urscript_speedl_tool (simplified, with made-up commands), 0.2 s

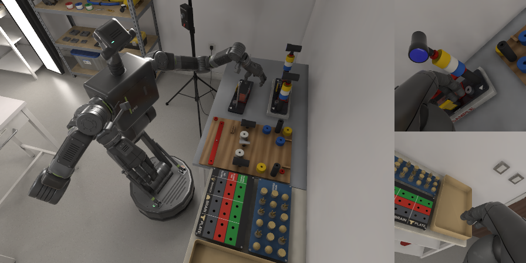R -218 676 381, 0 100 0, 84 0 -54, 96, tips 15 -12 123, 21 106 124, 4 106 125, -13 107 122, -28 104 102. L 275 886 1019, 5 99 13, -97 2 25, 64, tips 15 -7 124, 24 -87 126, 6 -86 126, -10 -40 66, -22 -39 60. Base. Camera 1126, -4 79 61, 100 5 0

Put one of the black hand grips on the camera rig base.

right: speedl(in_tool([0.000, 0.000, 0.000, 0.00, 0.00, 0.00]), a=5)
right: rq_move(0)
right: set_thumb([0.000, 0.000, 0.000])
right: set_index([0.000, 0.000, 0.000])
right: set_middle([0.000, 0.000, 0.000])
right: set_ring([0.000, 0.000, 0.000])
right: set_little([0.000, 0.000, 0.000])
left: speedl(in_tool([0.090, -0.036, -0.082, 0.18, -0.03, 0.22]), a=5)
left: rq_move(87)
left: set_thumb([0.000, 0.000, 0.000])
left: set_index([0.000, 0.000, 0.000])
left: set_middle([0.000, 0.000, 0.000])
left: set_ring([0.000, 0.000, 0.000])
left: set_little([0.000, 0.000, 0.000])
set_base([0.000, 0.000, 0.00])
